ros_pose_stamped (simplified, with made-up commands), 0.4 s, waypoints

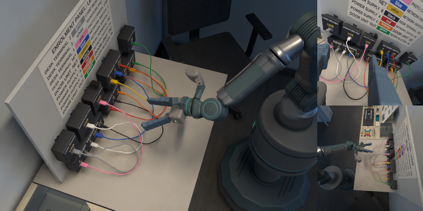R 513 424 263, 93 13 -34, 19 -97 15, 90. Base. Camera 117 1003 1254, 30 -48 -82, -86 -52 -1
pose: {position: {x: 0.5125, y: 0.4244, z: 0.2633}, orientation: {x: 0.811, y: 0.121, z: 0.572, w: 0.007}}
gripper: {position: 0.0900}
base: {forward: 0.0000, left: 0.0000, turn_left: 0.000}

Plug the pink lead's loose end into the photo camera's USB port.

pose: {position: {x: 0.5029, y: 0.4219, z: 0.2635}, orientation: {x: 0.812, y: 0.120, z: 0.571, w: 0.008}}
base: {forward: 0.0001, left: 0.0000, turn_left: 0.000}
